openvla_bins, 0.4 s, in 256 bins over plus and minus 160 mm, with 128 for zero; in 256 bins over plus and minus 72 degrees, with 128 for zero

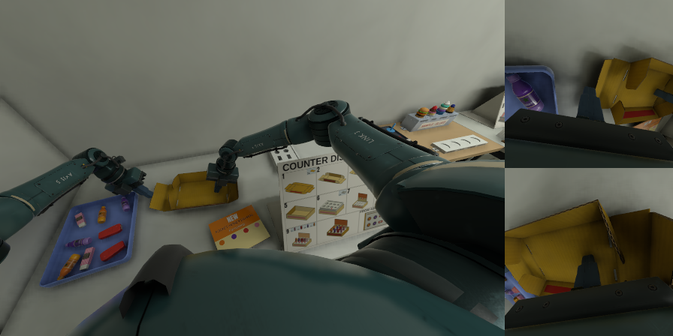R -143 85 683, -35 67 65, 93 15 34, 0. L -394 100 640, 34 58 74, 92 -36 -14, 0. Base. Head -24 47. Camera 572, 0 -68 -73

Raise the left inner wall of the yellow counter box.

128 128 128 128 128 128 0 128 126 127 129 129 127 2 128 128 128 128 128
